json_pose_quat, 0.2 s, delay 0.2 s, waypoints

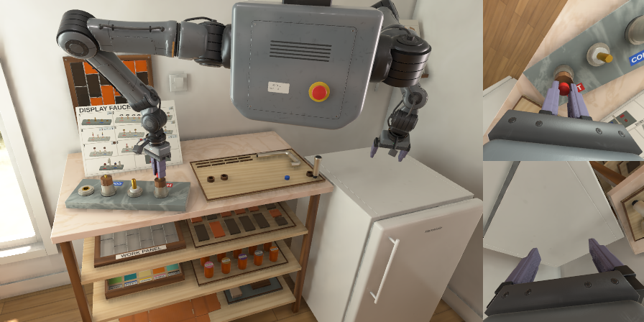R 389 -359 188, 47 0 -88, 0 100 0, 94. L 97 470 130, 0 0 -100, 48 88 0, 21. Base. Camera -861 -42 766, 86 18 -48, 23 -97 4
{"right": {"position": [0.389, -0.359, 0.188], "rotation": [0.241, 0.002, 0.971, 0.001], "gripper": 0.094}, "left": {"position": [0.097, 0.470, 0.130], "rotation": [0.000, -0.247, -0.969, 0.002], "gripper": 0.021}, "base": [0.000, 0.000, 0.000]}

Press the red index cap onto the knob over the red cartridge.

{"left": {"position": [0.098, 0.470, 0.123], "rotation": [0.001, -0.247, -0.969, -0.002], "gripper": 0.000}}
